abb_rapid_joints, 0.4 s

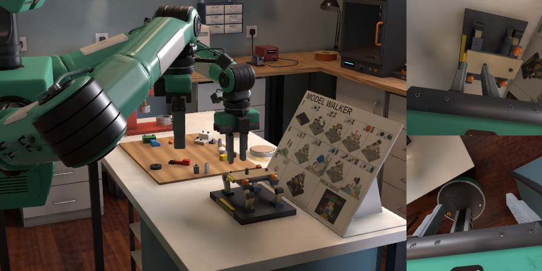R joints 133 65 -101 125 -59 103 -110, 397 -299 1111, 0 0 -100, -14 -99 0, 110. L joints 108 17 -107 89 107 -79 -12, 604 15 943, 1 -1 -100, 98 19 0, 25. Torso joints 546. Base. Camera 215 -1369 1425, 20 94 -28, 98 -21 -1
T_ROB_R: MoveAbsJ [132.7,65.4,-100.5,125.3,-59.1,102.6,-110.1], vmax, fine, tool0;
T_ROB_R: g_MoveTo 110.0;
T_ROB_L: MoveAbsJ [107.5,16.9,-107.0,88.7,107.0,-78.5,-11.6], vmax, fine, tool0;
T_ROB_L: g_MoveTo 24.7;
Set_torso [546.2];
Set_base [0.0,0.0,0.0];

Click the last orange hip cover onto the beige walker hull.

T_ROB_R: MoveAbsJ [132.7,65.5,-100.5,125.2,-59.1,102.7,-110.2], vmax, fine, tool0;
T_ROB_L: MoveAbsJ [110.8,30.6,-108.5,98.0,107.0,-80.1,-15.5], vmax, fine, tool0;
